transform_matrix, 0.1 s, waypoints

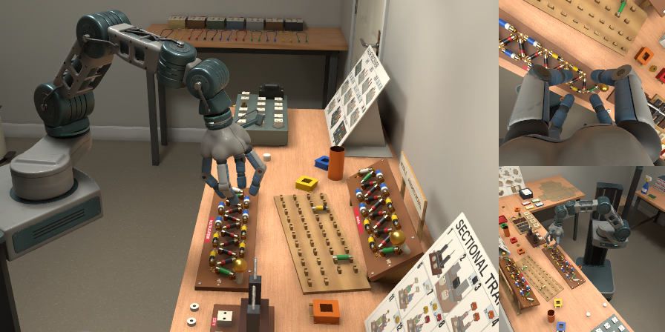R 282 -422 181, 13 -20 -97, -90 -44 -3, 50, tips 0 -35 158, 34 0 157, 0 34 158, -34 0 157. Base. Camera -587 -1161 794, 70 57 -44, 63 -77 1
matrix: 0.423 -0.896 0.134 0.282 -0.876 -0.442 -0.195 -0.422 0.234 -0.035 -0.972 0.181; gripper: 0.050; thumb: 0.000 -0.035 0.158; index: 0.034 0.000 0.157; middle: 0.000 0.034 0.158; ring: -0.034 0.000 0.157
base: 0.000 0.000 0.000

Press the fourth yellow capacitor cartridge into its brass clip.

matrix: 0.364 -0.925 0.111 0.289 -0.894 -0.381 -0.235 -0.426 0.260 -0.014 -0.966 0.167; thumb: 0.000 -0.034 0.157; index: 0.034 0.000 0.158; ring: -0.034 0.000 0.158
